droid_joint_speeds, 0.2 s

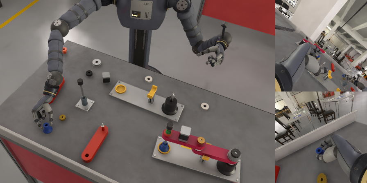R joints 75 39 -85 52 32 -29 127, 827 -375 36, 70 41 -59, 51 -86 0, 11, tips 15 28 124, 16 63 125, 7 44 69, -9 40 61, -21 39 55. L joints 7 28 35 123 79 -62 50, 496 329 233, 47 -87 -12, -88 -45 -18, 40, tips 15 -9 125, 15 -84 126, 6 -44 75, -10 -40 66, -21 -39 60. Torso joints 592. Base. Camera 1450 46 1077, -64 -1 -77, -8 100 5

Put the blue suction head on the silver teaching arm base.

[0.05, 0.10, -0.01, 0.13, 0.11, -0.01, -0.11, 1.00, 0.000, 0.000, 0.000, 0.000, 0.000, 0.000, 0.000, 0.001, -0.012, 0.001, 0.002, -0.011, -0.001, 0.003, -0.005, 0.00, 0.00, 0.00, 0.01, 0.00, 0.00, 0.00, 0.58, 0.000, 0.000, 0.000, 0.000, 0.000, 0.000, 0.000, 0.000, 0.000, 0.000, 0.000, 0.000, 0.000, 0.000, 0.000, 0.000, 0.000, 0.000, 0.00]
